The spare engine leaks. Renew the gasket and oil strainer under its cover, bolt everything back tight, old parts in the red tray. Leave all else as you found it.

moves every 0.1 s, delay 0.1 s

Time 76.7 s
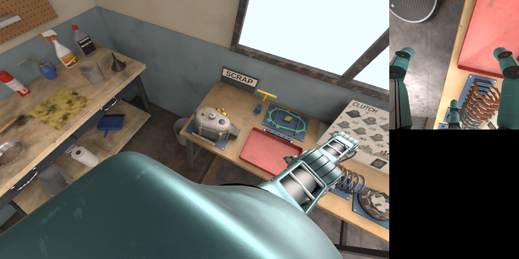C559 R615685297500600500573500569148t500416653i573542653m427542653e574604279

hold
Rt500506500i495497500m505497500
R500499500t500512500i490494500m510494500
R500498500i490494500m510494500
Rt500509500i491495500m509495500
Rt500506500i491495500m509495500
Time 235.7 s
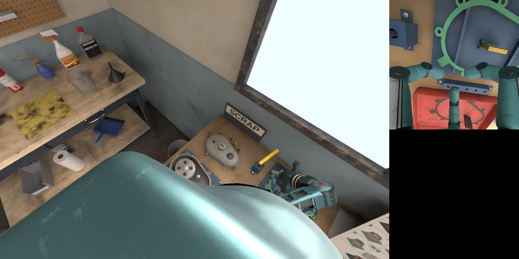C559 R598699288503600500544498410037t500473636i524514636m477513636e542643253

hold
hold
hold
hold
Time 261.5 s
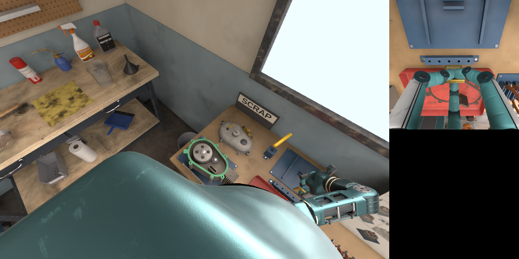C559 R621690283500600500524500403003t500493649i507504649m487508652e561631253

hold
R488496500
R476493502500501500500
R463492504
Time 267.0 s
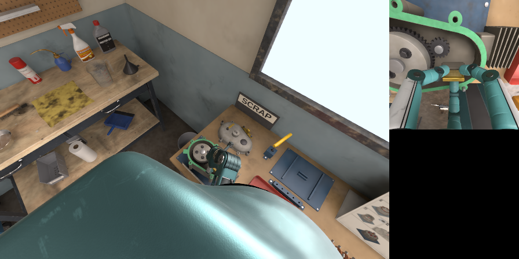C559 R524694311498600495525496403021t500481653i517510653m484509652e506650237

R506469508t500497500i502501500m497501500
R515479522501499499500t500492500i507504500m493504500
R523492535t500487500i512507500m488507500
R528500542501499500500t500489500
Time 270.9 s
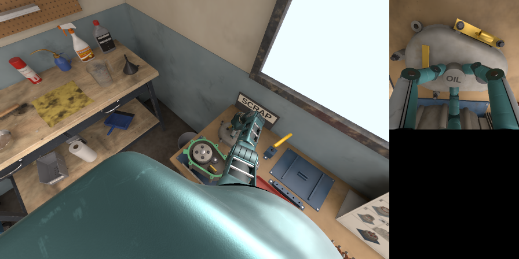C559 R561706366500600500532500405033t500475652i521512651m478513651e537626294

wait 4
R500498500
R500498500500500500500
hold
hold
R500486500
R500474500
R501459500
R500448499
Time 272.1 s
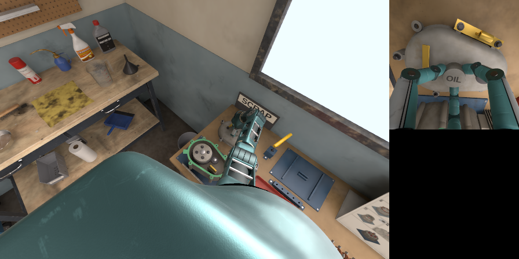C559 R561701365500600500532500405033t500475652i521512651m478513651e536628292

R499441499
R495443496
R484455486500499500500
R471469475500498500500
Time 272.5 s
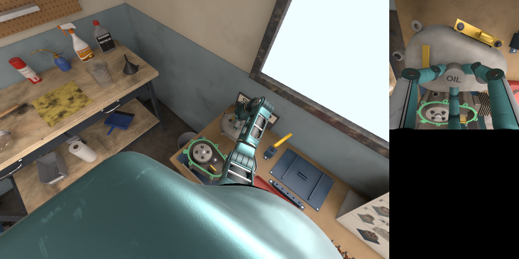C559 R560680365500600500532501405033t500475652i521512651m478513651e535630290

R461485466499497500500
R458494464500497500500
R457501462499497500500
R458501462500497500500
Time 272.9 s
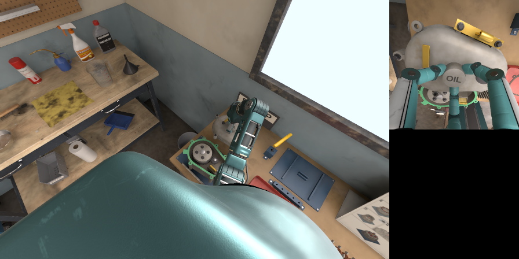C559 R546672353500600500535501406033t500475652i521512651m478513651e526639280

R458501462500497500500
R458501463500497500500
R460501466
R464500469499498500500
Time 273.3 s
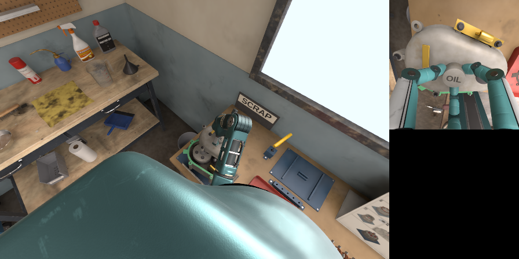C559 R529674338500600501539501408033t500475652i521512651m478513651e516647265

R472500476
R481500483500498500500
R490499491
hold
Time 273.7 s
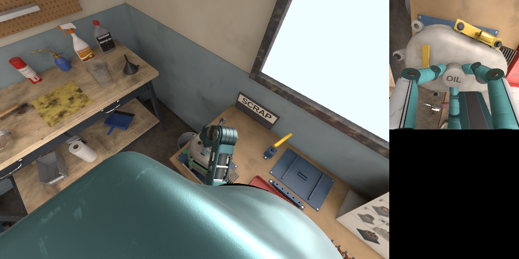C559 R517675327500600500541500409033t500475652i521512652m478513651e511649255

hold
hold
hold
R500505500
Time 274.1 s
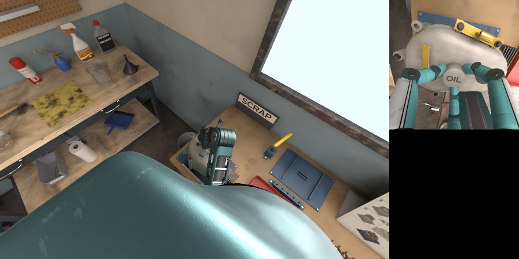C559 R516675327500600500542500409033t500475652i521512651m478513651e511649254

R500512500
R500514500
R500510500
R500508499
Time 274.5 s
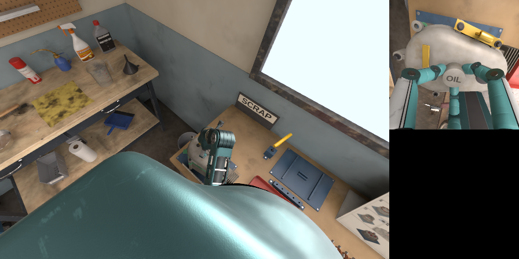C559 R516679327500600500542500409033t500475652i521512651m478513651e510650252

R500506499
R500505500500500499500
R500504500
R501502500i463478472m538477471
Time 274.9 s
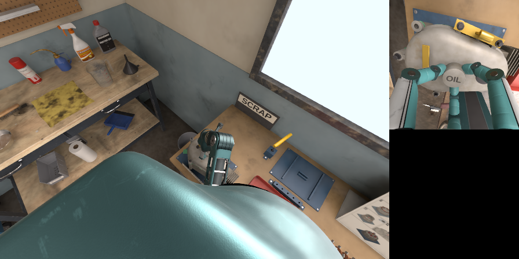C559 R516683327500600500542500409033t500475652i521512651m478513651e510650251

hold
R501501500
hold
R501500500
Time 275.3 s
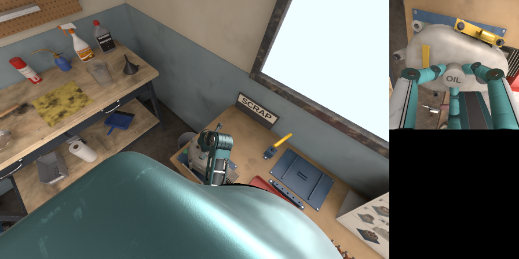C559 R516684327501600500542500409033t500475652i521512651m478513651e510650251

R501491500
R500481500
R500476500
R500471500i461478469
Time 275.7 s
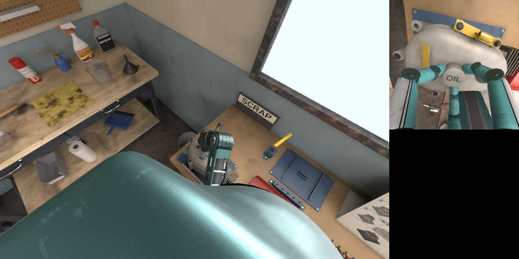C559 R516682326501600499542499409034t500475652i521512652m478513652e510650250

R500474500
hold
R499498499500500500500t500514493i480489486m521488484
Rt500485509i514508510m487508509
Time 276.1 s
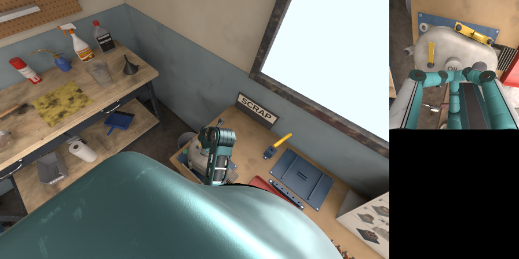C559 R516675328501600501542500409000t500493643i505503642m494503644e510649255

hold
Ri514508508
hold
Rt500500501i502501501m499501501
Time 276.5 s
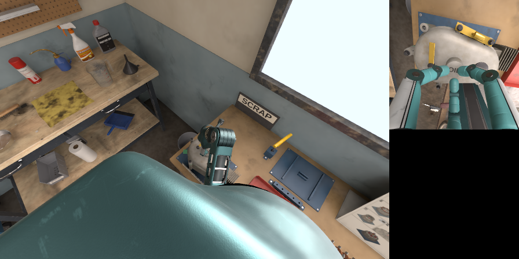C559 R516676327501600500542500409022t500480652i516509651m483510652e511649253

R507497500t500495500i504503500m496502500
R517494503t500494500i505503500m495503500
R530490506
R540487506
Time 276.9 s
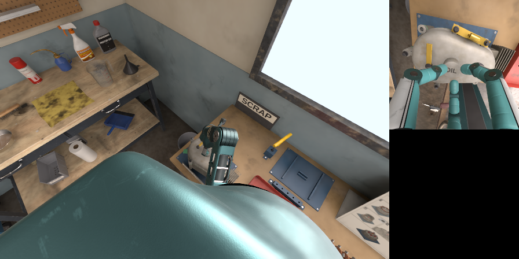C559 R519674328501600501542500409031t500475652i521512652m479512652e512649256

R548485506
R551484506500501500500
R553485507500503500500
R553487508500506500500
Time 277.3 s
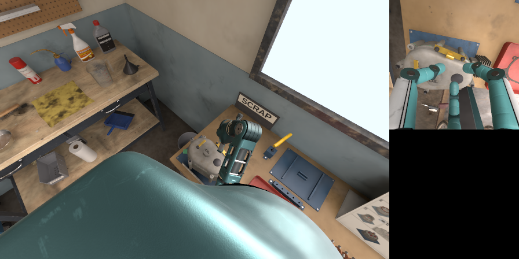C559 R537668330500600501541501409038t500473652i523514652m476514652e519647264

R553490508500511499500
R554493508500515499500
R555497507500519500500
R555500507500523500500
